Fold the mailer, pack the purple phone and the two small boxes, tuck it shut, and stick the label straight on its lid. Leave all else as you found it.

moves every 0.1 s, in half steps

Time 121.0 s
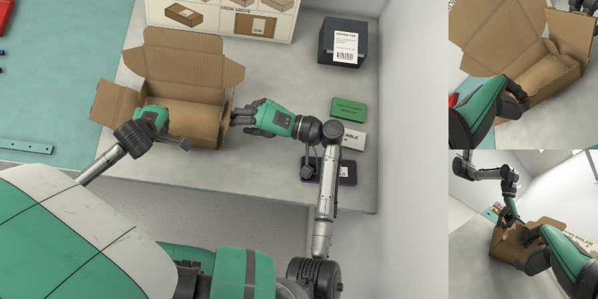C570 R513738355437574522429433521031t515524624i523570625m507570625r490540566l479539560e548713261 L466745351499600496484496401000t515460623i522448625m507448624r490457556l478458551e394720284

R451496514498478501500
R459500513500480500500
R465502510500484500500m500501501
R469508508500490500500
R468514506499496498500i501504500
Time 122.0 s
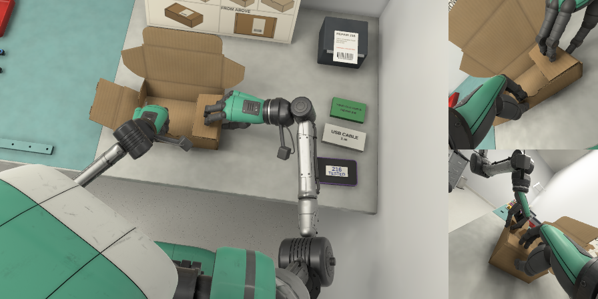C570 R499742358449585511416448512033t515524624i524572625m506571624r490540566l479539560e544711271 L466745351499600496485496401000t515460623i522448625m507448624r490457556l478458551e394720284

Ri500498500m500504503
Rm500501502
Rm500499501
Ri500497500m500497500
Rm500496500 Lt502483493i499509496m499509495
Rm500496500 Lt499500500i500501500m500501500
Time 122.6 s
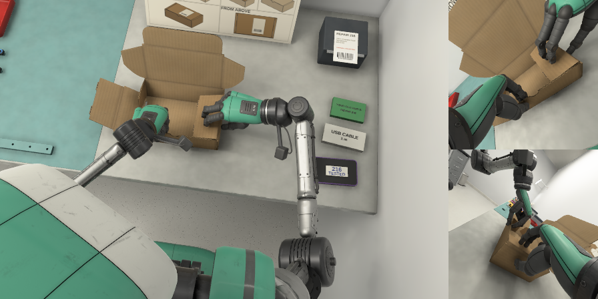C570 R499742358450586511415449512034t515523624i524572625m506574626r490540566l479539560e545711271 L466745351499600496485496401000t515460623i522448625m507448624r490457556l478458551e394720284

Ri499497500m500495500 Lt500501500i500499500m500499500
Rm500495499 Lt500501500i499499500m500498500
Lt500501500i499498500m500498500
Rm500494498 Lt500502500i500497500m500498500
Lt500506500i500491500m499494500r500502504l501502502
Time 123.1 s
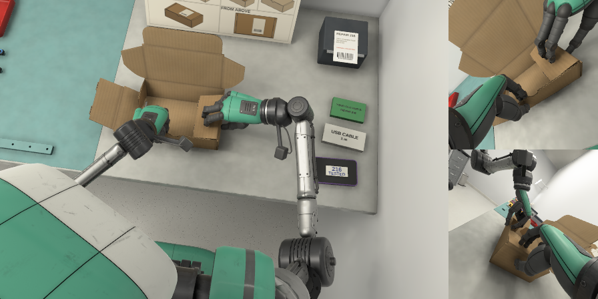C570 R499742358450586511415449512033t515523624i523570626m506573626r490540566l479539560e545711271 L466745351499600496485496401003t515463624i522445626m507445625r490457556l478458551e394720284

Lt500505500i501494499m499494500l500501503
Rm500494498 Lt500503501i501496500r500502507l500502505
Rm500493498 Ll500501504
Rt500500501 Lr500500504
Lr500500502l501500502
